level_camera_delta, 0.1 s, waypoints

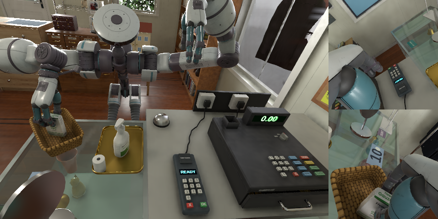R -405 479 549, 0 100 0, -9 0 -100, 21, tips 22 36 153, 30 77 154, 6 78 154. L 103 172 628, 0 100 0, -10 0 99, 119, tips 21 14 152, 30 -130 154, 6 -130 154. Camera 573, 6 57 82, 99 -11 0

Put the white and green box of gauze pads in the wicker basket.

R500506500500500500486t501512497i500493498m500495498 L500500500
